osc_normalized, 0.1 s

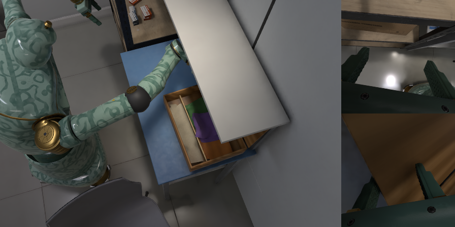R 825 -220 181, 71 -69 -17, -69 -72 2, 56. L 461 367 68, 44 -17 -88, -28 -96 4, 90. Base. Camera 386 -682 1144, 16 36 -92, 91 -40 0

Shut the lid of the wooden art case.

[-0.012, 0.002, 0.003, 0.023, -0.020, -0.005, -0.01, 0.000, 0.000, 0.000, 0.000, 0.000, 0.000, -0.64, 0.000, 0.000, 0.000]
